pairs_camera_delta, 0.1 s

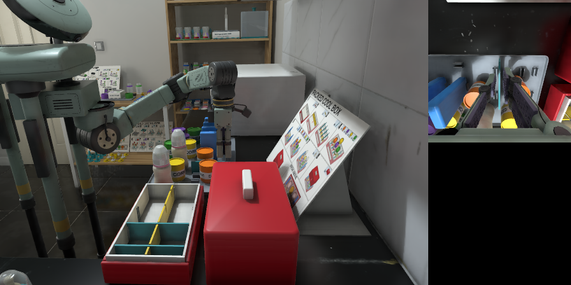R 32 27 957, 3 94 35, -6 35 -93, 14. Base. Camera 451, -3 -94 -35

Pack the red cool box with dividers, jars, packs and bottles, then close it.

position x=+2 y=+22 z=+8 rotation rx=-0.1 ry=-0.1 rz=+0.1 | base forward=+0 left=+0 turn_left=+0.0
